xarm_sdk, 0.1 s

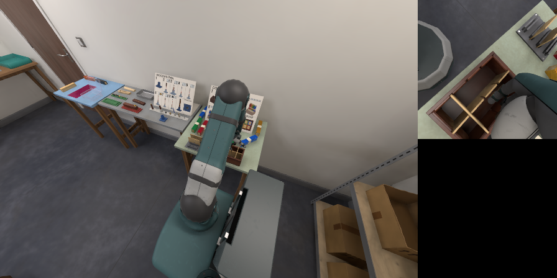R 45 -473 109, -60 -6 -80, 79 9 -60, 60, tips 15 -5 124, 15 98 126, 6 43 74. Base. Head -64 50. Camera -28 103 855, 28 -58 -77, -90 -44 0
arm.set_servo_cartesian([45.0, -472.9, 109.0, -143.1, -0.6, 96.1])
arm.set_gripper_position(533)
arm.move_thumb(15.3, -4.7, 123.9)
arm.move_index(14.8, 97.7, 125.6)
arm.move_middle(6.5, 43.4, 74.4)
base.move(0.0, 0.0, 0.0)
head.move(-64.0, 50.1)

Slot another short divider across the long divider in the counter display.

arm.set_servo_cartesian([94.5, -467.7, 117.5, -143.1, -0.6, 109.8])
arm.set_gripper_position(385)
arm.move_thumb(15.3, 9.1, 116.1)
arm.move_index(14.8, 86.6, 119.8)
arm.move_middle(6.5, 43.4, 74.5)
